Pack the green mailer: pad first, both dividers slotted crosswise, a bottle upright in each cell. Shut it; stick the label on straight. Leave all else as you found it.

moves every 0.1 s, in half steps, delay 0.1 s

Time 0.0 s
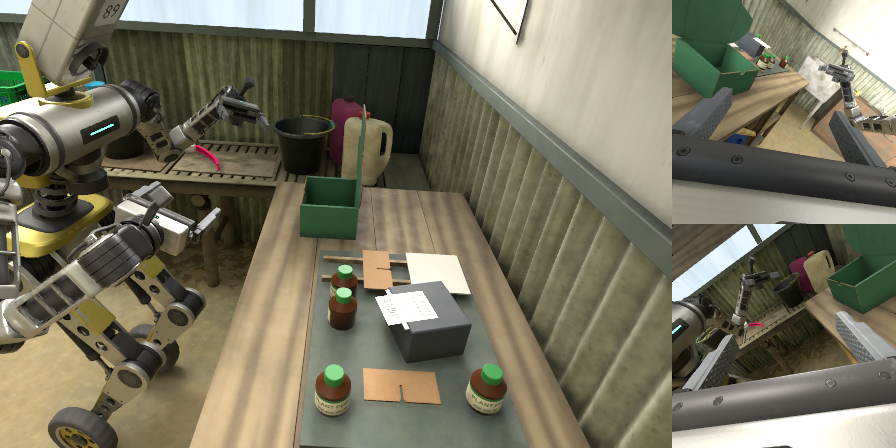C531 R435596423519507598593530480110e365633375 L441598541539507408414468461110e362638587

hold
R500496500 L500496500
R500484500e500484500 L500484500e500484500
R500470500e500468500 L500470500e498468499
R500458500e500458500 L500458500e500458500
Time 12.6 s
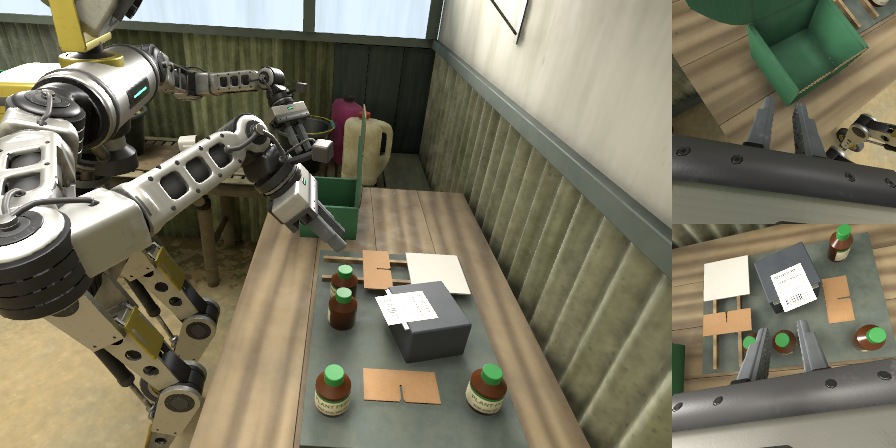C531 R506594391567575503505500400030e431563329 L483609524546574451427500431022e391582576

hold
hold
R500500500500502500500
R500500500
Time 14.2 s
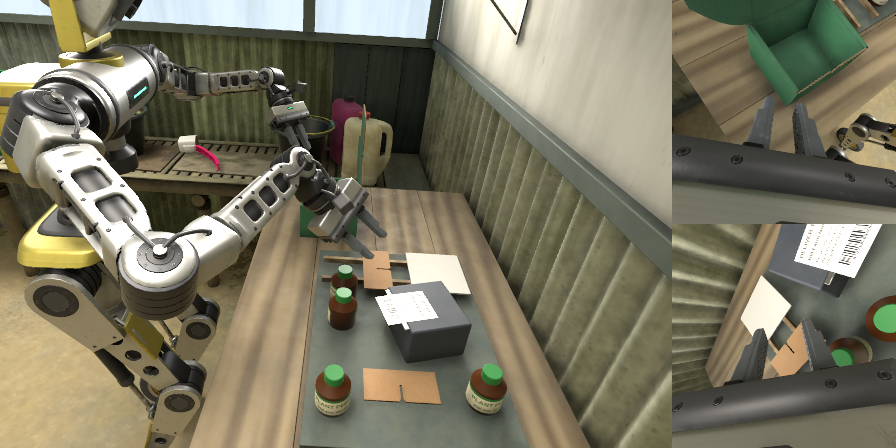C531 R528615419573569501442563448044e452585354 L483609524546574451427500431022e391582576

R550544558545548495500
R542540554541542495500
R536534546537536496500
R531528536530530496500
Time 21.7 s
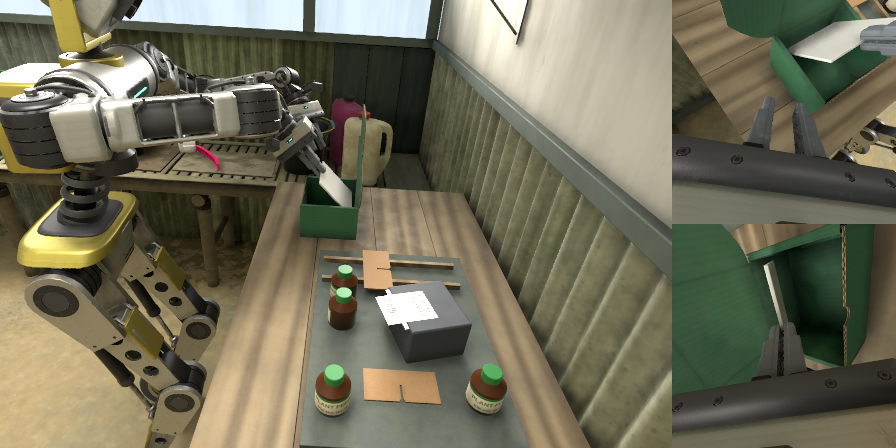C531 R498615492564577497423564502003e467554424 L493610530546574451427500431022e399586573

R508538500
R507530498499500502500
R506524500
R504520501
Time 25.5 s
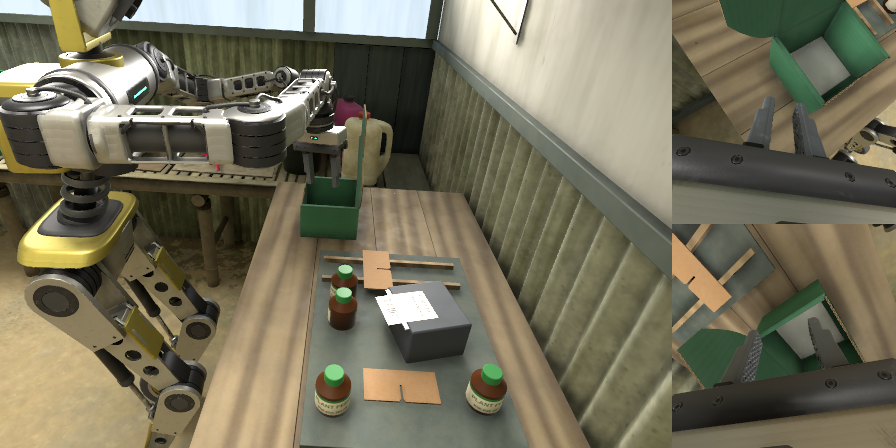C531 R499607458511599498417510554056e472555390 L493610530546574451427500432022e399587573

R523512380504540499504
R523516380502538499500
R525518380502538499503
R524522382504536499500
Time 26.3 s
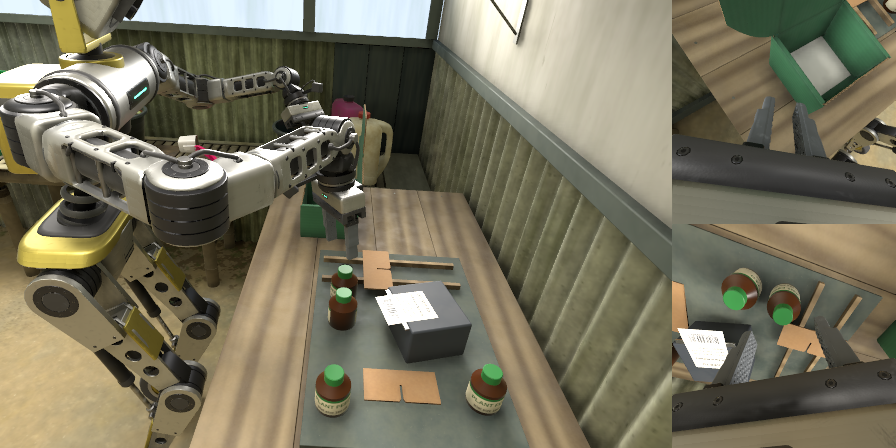C531 R509615405513599499460506591069e456560350 L493610530546574451427500432022e400587573

R524526382505534497503
R524526382505534497500
R521526385506534495503
R520524395504530495500e463498468
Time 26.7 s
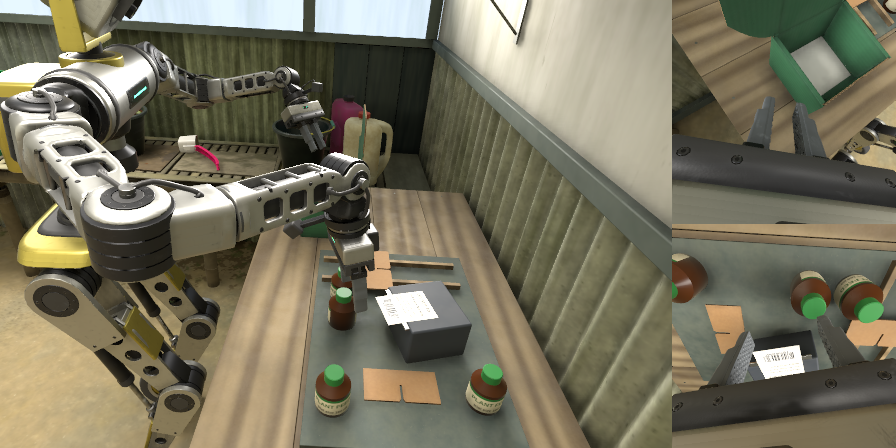C531 R514621382515599500482503598075e446562339 L493610530546574451427500432022e400587573

R518520409503526497500
R514512431503522497500
R508510452502516499500
R505506476
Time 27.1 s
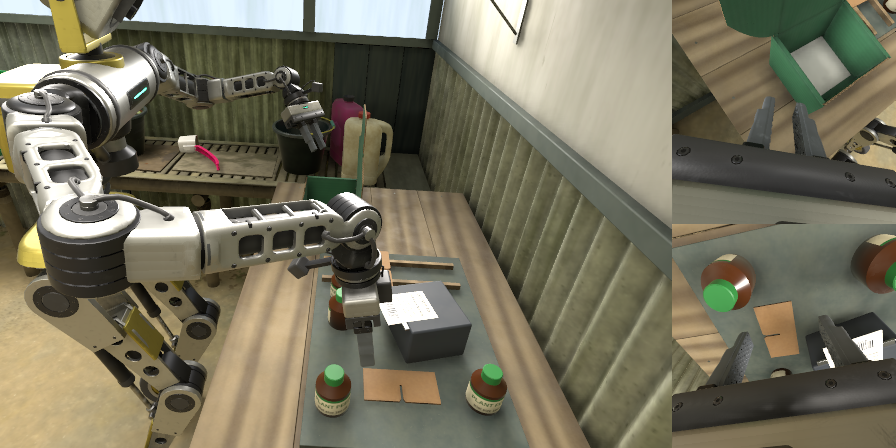C531 R517624363517599500501500600075e441562336 L493610530546574451427500432022e400587573

R502502492500502500500
hold
hold
R504522501
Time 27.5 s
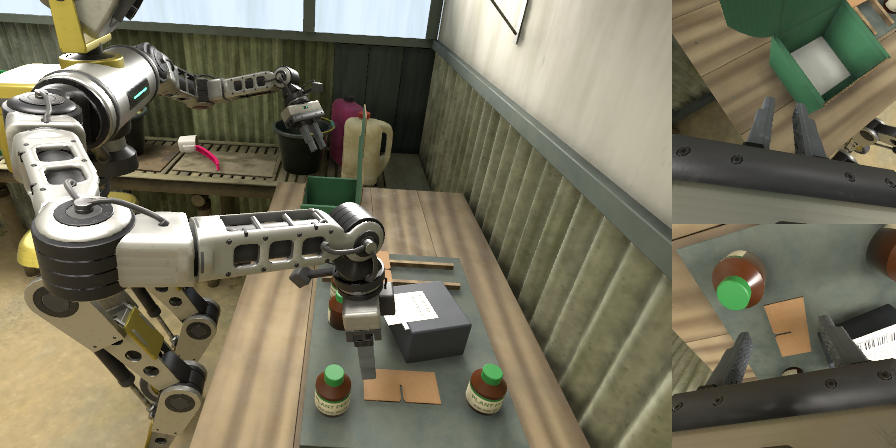C531 R518625361517599500503500600075e441562336 L493610530546574451427500431022e400587573

R508546502
R510558503
R512556503
R508546500
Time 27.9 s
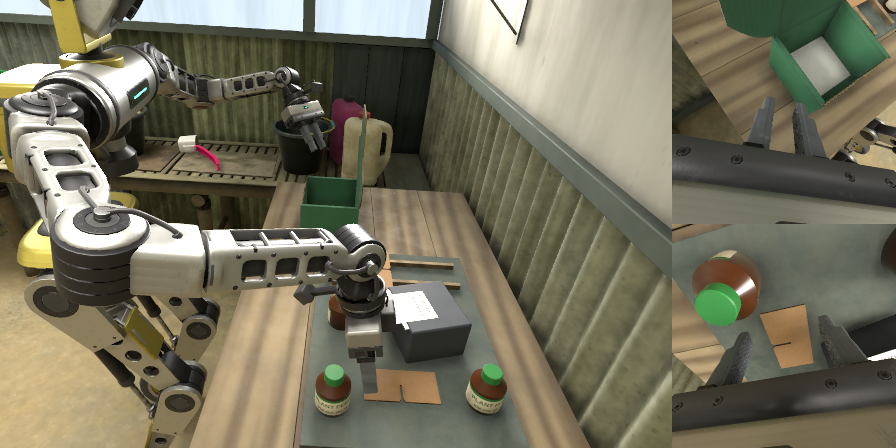C531 R520638362517599500503500600075e444566338 L493610530546574451427500431022e400587573

R506534500
R504526499
R504522501
R502514501
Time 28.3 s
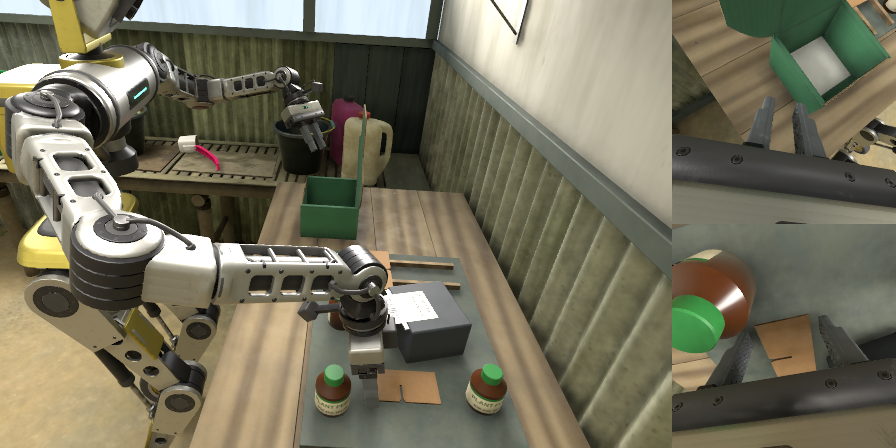C531 R521643362517599500503500600075e445569340 L493610530546574451427500431022e400587573

hold
hold
R498502499500500500481
hold
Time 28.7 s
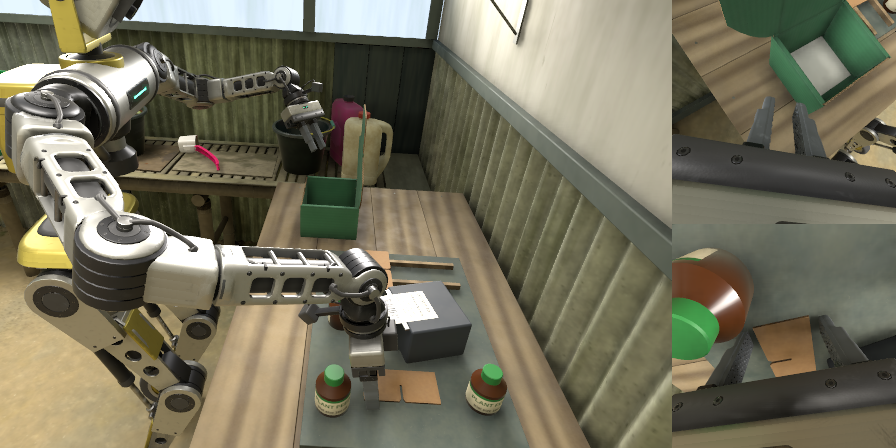C531 R521643362517598500503500600060e445569340 L493610530546574451427500431022e400587573

hold
hold
R500502500500500500496
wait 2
R501482498 L494488477497502510500
R501460496500498500500 L489472453493506517500
R511444491498488491500 L481456430487512523500
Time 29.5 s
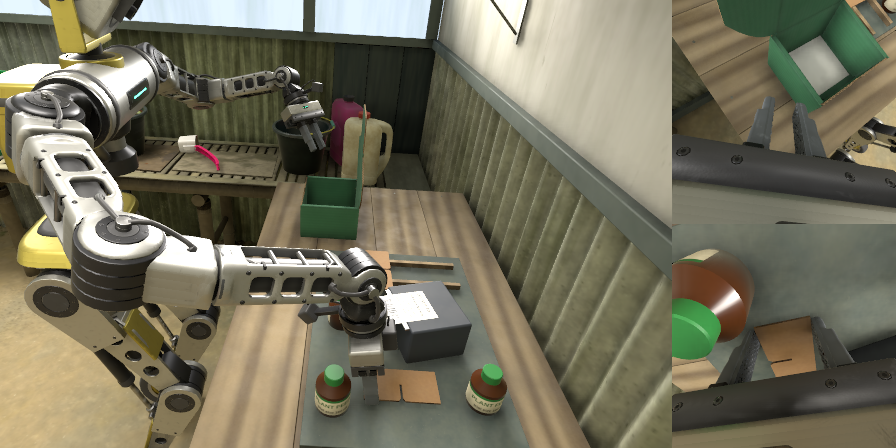C531 R521640362517598499503500600060e445568339 L492608526542575449426496432022e403587573

R520438487496476484500e482470482 L477450416485514529500
R527438487492464477500 L478452419486514527500
R529442494492454471500 L482458428487512523500
R522448511491452466500 L485468445490508520500
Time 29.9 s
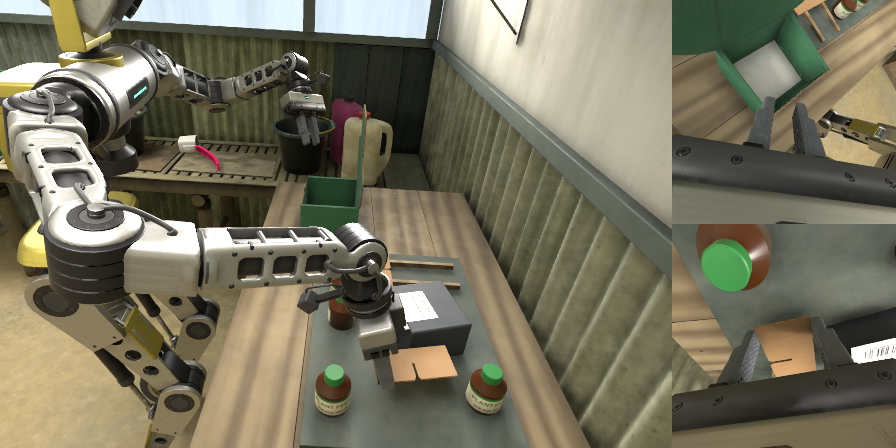C531 R526626359534594502477507597060e440563335 L487597507519576437423472442022e417588567

R514452529490454464500 L488476461494506515500
R504458551489454466500 L495488482
R496464570487454465500 L499496496
R487468586487454465500 L500500500498500499500
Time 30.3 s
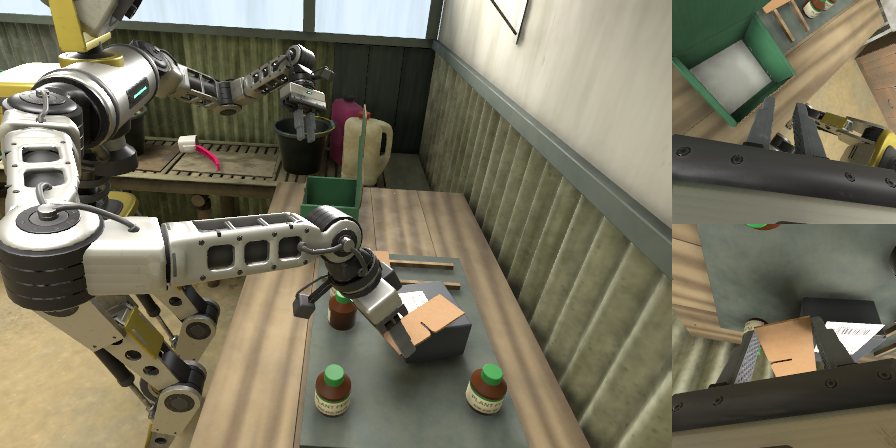C531 R528617367554584509451522584060e433562331 L485593502512575435424465445022e422588565

R482470597487456465500
R477474608485456464500
R470480616485458464500
R467482620487460467500
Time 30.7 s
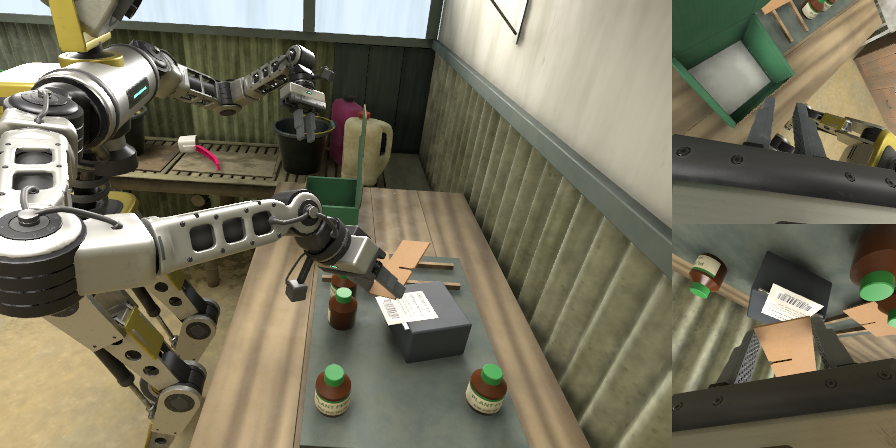C531 R523611390570569521435547560060e432564330 L485593502512574434424465446022e421588565

R466484623486460469500e530514519
R466486623484462468500
R464488623484464468500
R462492622484464470500
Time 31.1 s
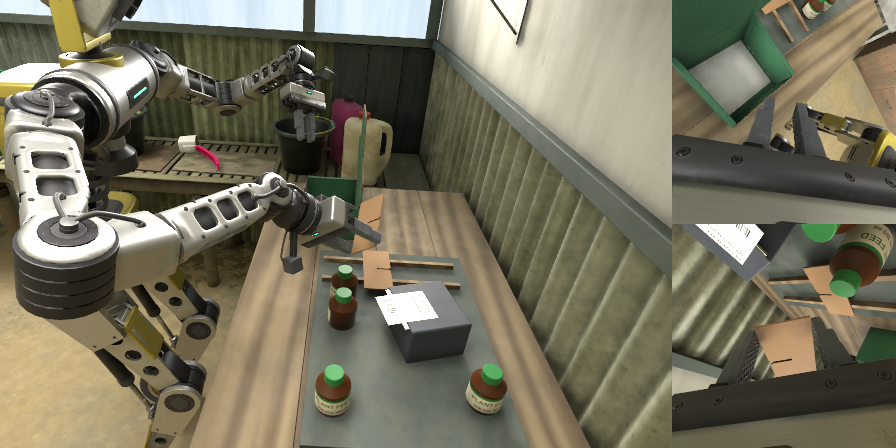C531 R515607417576554536435568534059e440569336 L485593502513574434424465446022e421588565

R462492624484464470500
R462492624483466472500e556526558
R462494622483466472500e558518567
R462494622481466472500
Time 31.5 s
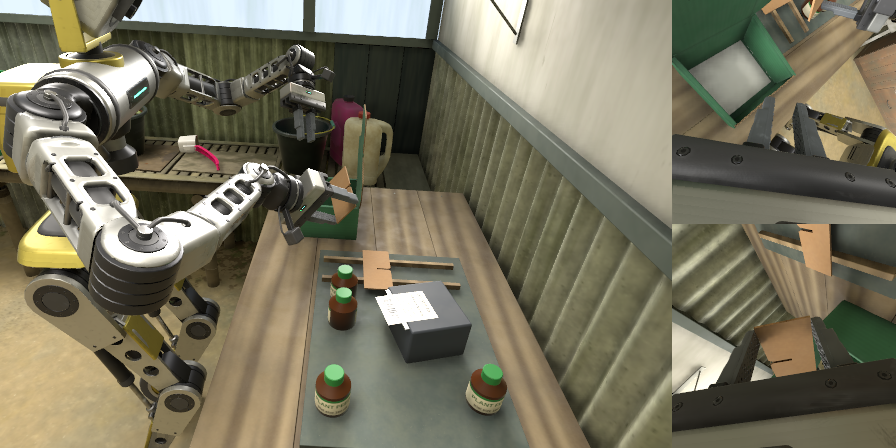C531 R507605445575543551447584508059e453575349 L485593502513574434424465446022e421588565

R463496620481466473500
R465496611482468476500
R470498595485472479500
R475500572488478484500
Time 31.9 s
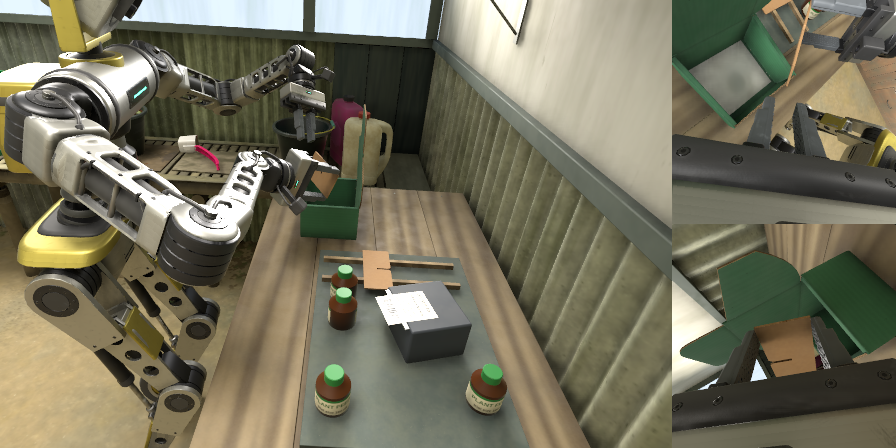C531 R499605471569536563466593484059e462577366 L485593502513574434424465446022e421588565

R482498549493484490500
R490498526495492494500
R498500508
hold
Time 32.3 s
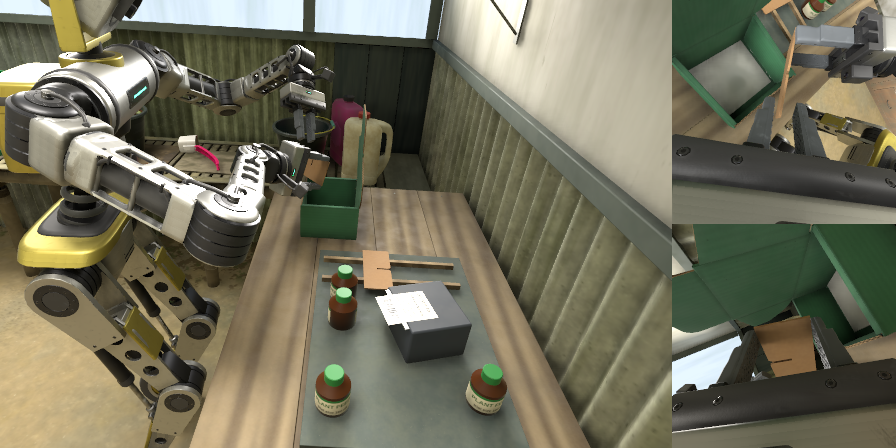C531 R496604480565535568474594476059e465577371 L485593502513574434424465446022e421588565

hold
hold
hold
L503512490
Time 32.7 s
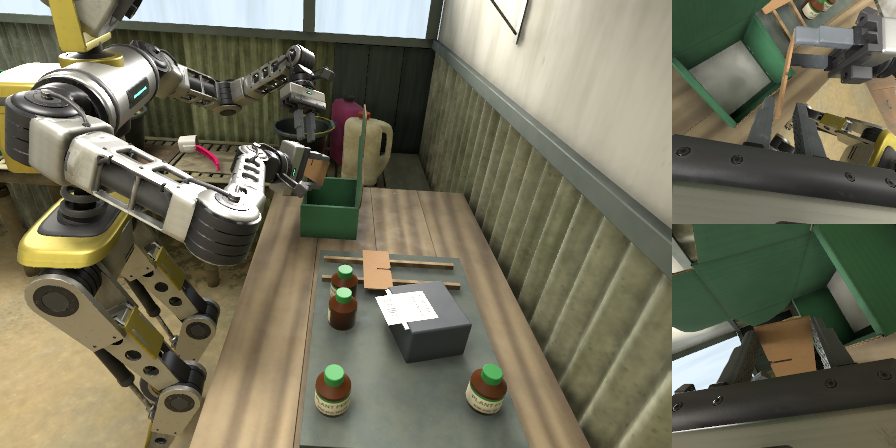C531 R496605480565535568474594476059e465577371 L485594502513574434424465446022e421588565

L504524480
L504524480
L503518484500498500500
L503516484
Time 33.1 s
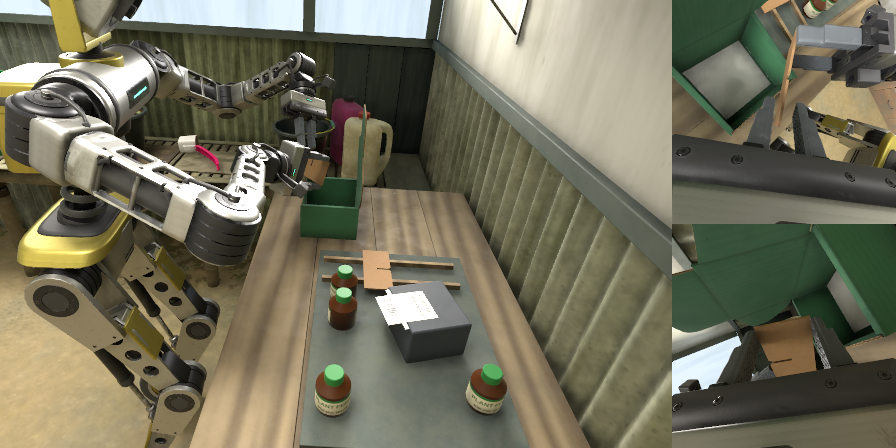C531 R496605480565535567474594476059e465577371 L486598498513574434424465445022e422590564

L502516486
L504516487
L503514488
L500508492
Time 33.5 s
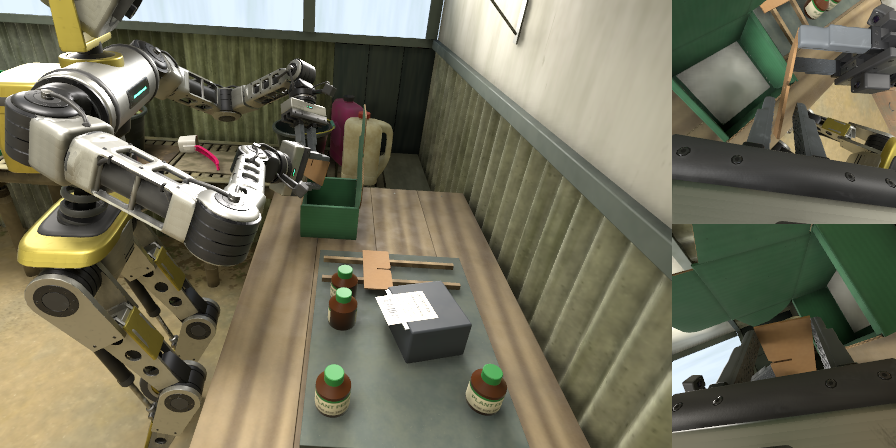C531 R496605480565535567474594476059e465577371 L487602495513574434424465445022e422592562

hold
L500500500
L500500500500500500478
hold
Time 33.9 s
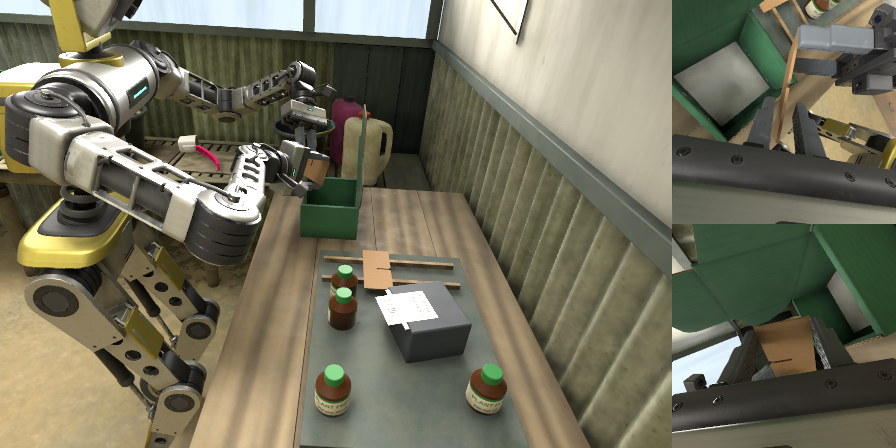C531 R496605480565535567474594476060e465577371 L487602495513574434424465445003e422592562

L500500500
hold
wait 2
R500500500500500500521
hold
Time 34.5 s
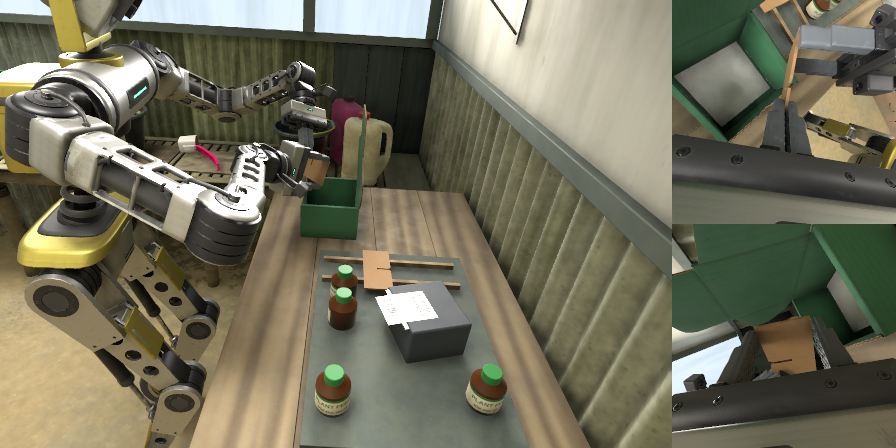C531 R496605480565535567474593476080e465577371 L487602495513574434424465445002e422592562

hold
hold
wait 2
R482490482e497490482
R469482464501498498500e490484462
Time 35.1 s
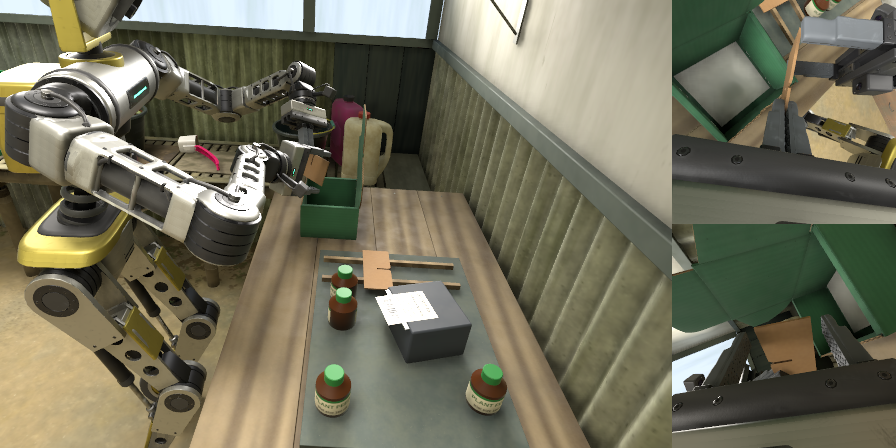C531 R495604478565535567474593476080e464576370 L487602495513574434424465445002e422592562

R471482456501488490500 L500500500
R481486453499478477500
R490492447498468464500
R497498445495458455500 L499500496501502498500
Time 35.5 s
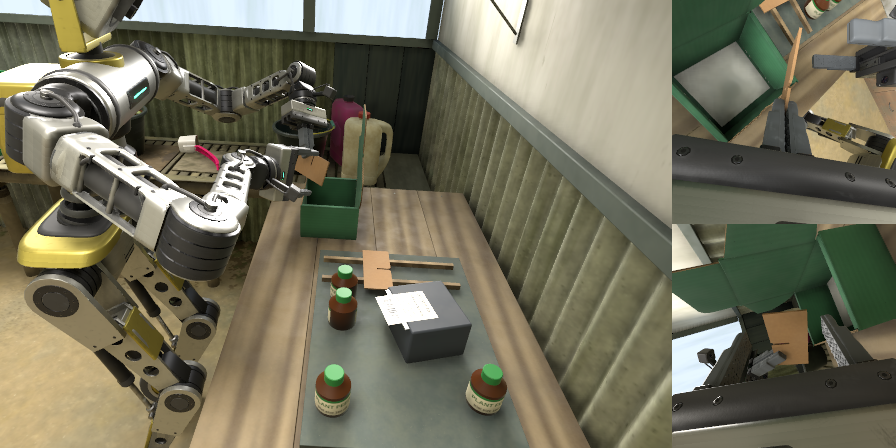C531 R490600466557523579499596472080e457574354 L487602495513574434424465445002e422592562

R500506442489452451500 L499500481500504492500
R500510442486452450500 L499502462503506484500
R500516442481452453500 L497502453502506480500
R502522442474452455500 L500500452502508480500
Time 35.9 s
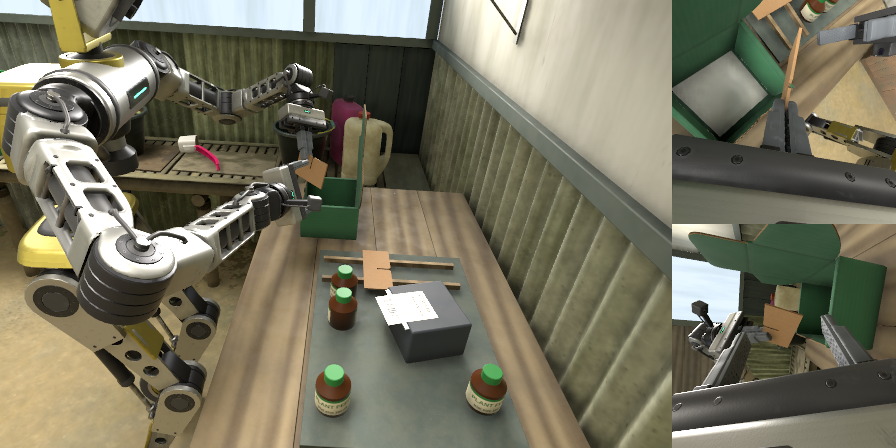C531 R490603453532518593545584468080e441578340 L486602487519573435418475448002e423594560

R504526443469454456500 L500500452502508480500
R508526444467454457497 L500500450502508480500
R511526447462456460500 L498502449502508480500
R517528451459458463500 L500502452502508480500
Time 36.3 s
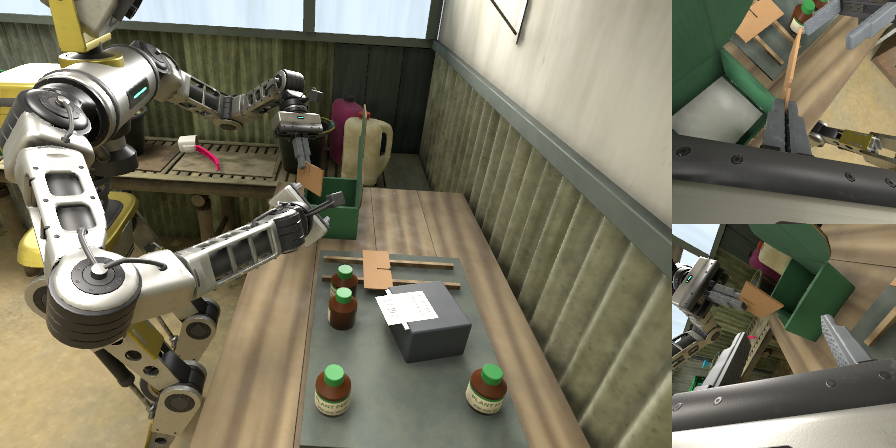C531 R493609440509538592578554470077e438579338 L486602475526571434412490454002e426597556

R520532454454460466500 L498500458502506480500
R524532455449462468500 L498500464501506484500e504516480
R529532458446464472500 L498500479500504492500
R538530463443466475500
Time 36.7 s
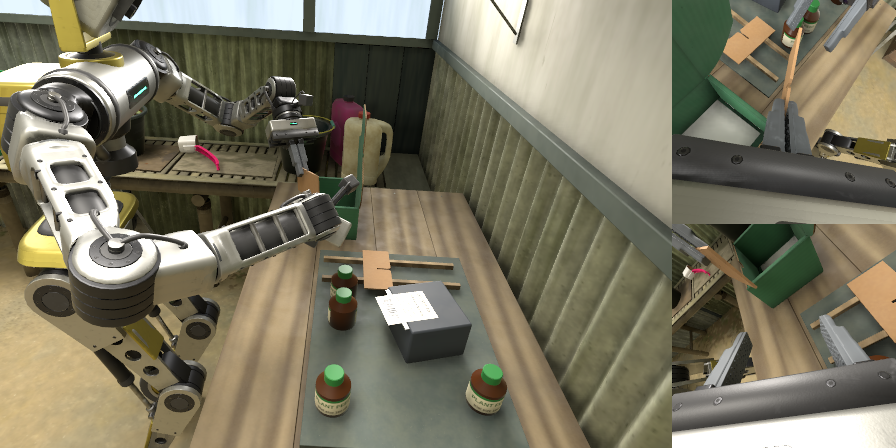C531 R498615432498566575594527479077e446573342 L486602469531569434410499457002e427600553

R543530467439470480500 L500500500
R548526470439474482500
R557522477436478485500
R561520484432484489500
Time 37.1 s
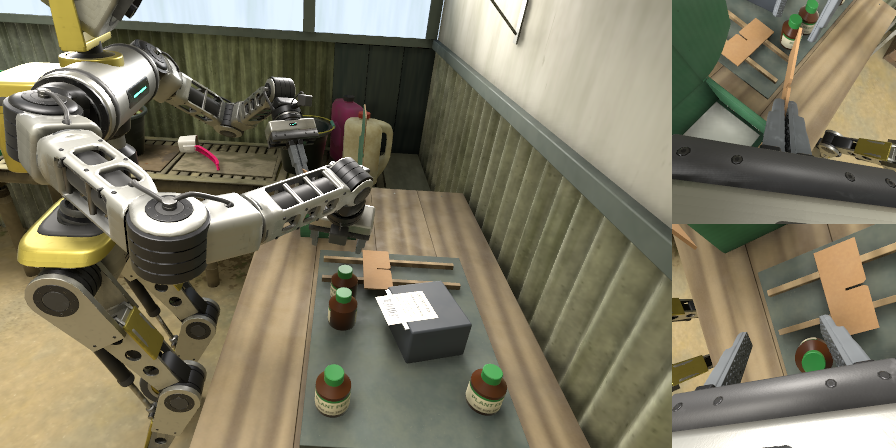C531 R511622424497595530600505493077e459566355 L486602469531569434410499457002e427600552

R562514493435488494500
R563510500441492495500
R557506504449496497500
R548504506459500498500
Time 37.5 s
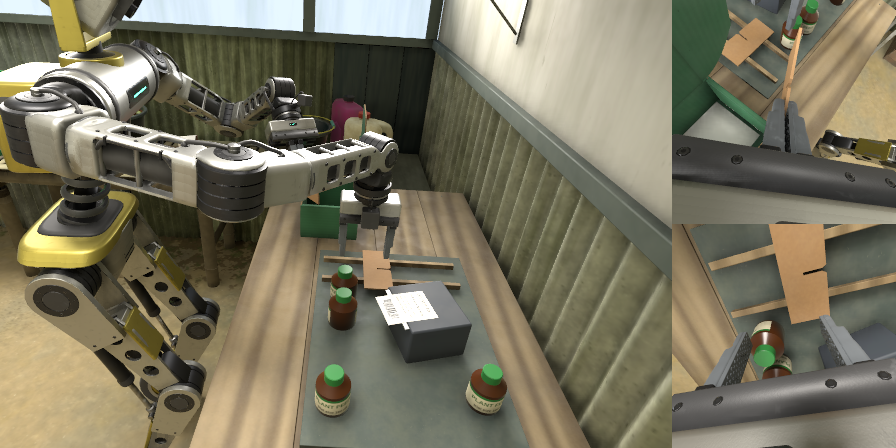C531 R522623424499600491600501497077e470561380 L486602469531569434410499457002e427600552

R536502506469500499500
R523502507477500500500
R512502503
R504502501
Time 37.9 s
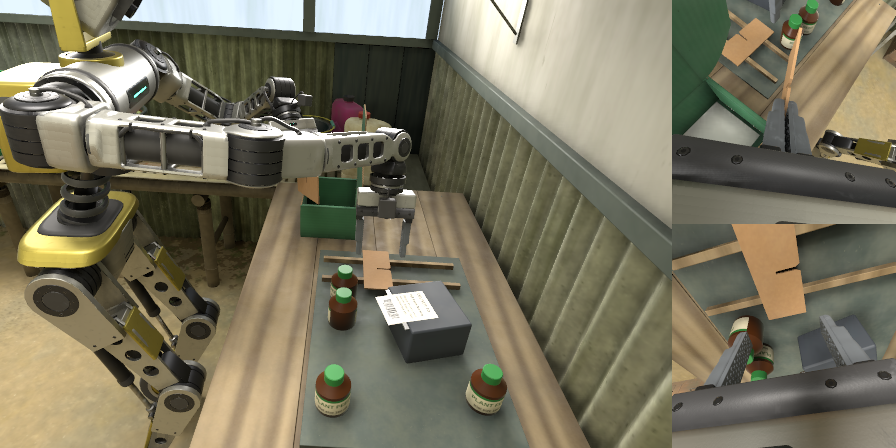C531 R528623425499597474600500497077e472560395 L486602469531569434410498457002e427600552

R500502500500500500500
hold
R499504502
R499524496
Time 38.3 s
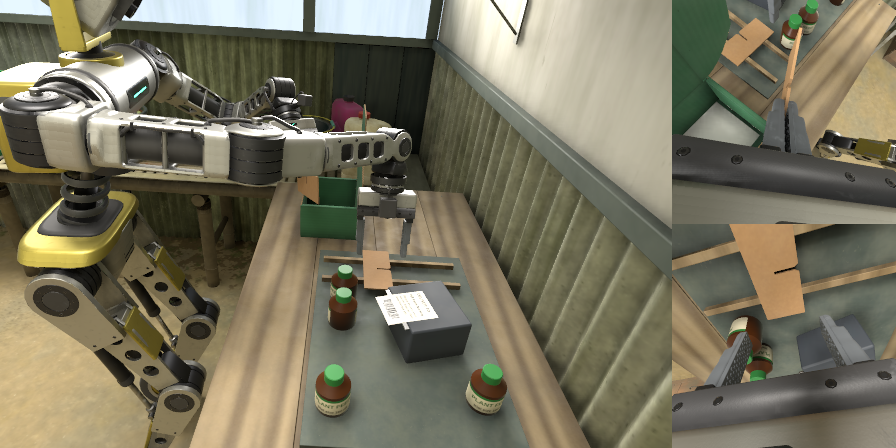C531 R528624425499597474600500497077e472560396 L486602469531569434410498457002e427600553

R499544489
R498554485
R500556485
R500546487
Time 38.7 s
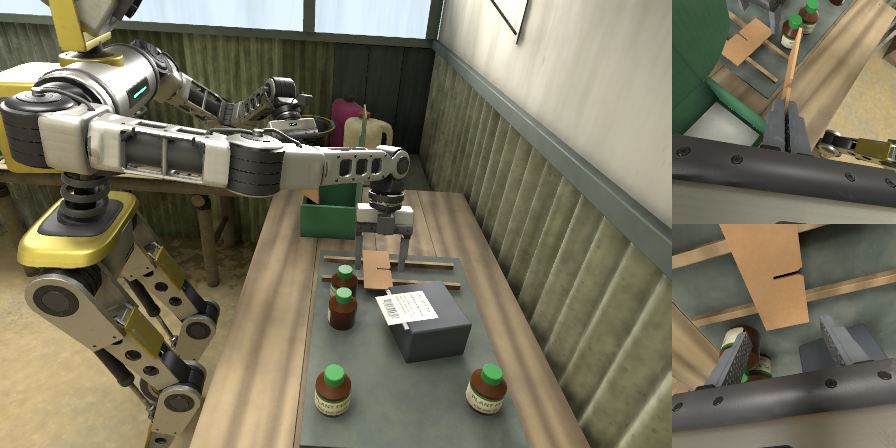C531 R528635422499597474600500497077e472566395 L486602469531569434410498457002e427600553

R499534489
R500526492
R500522494
R501512498
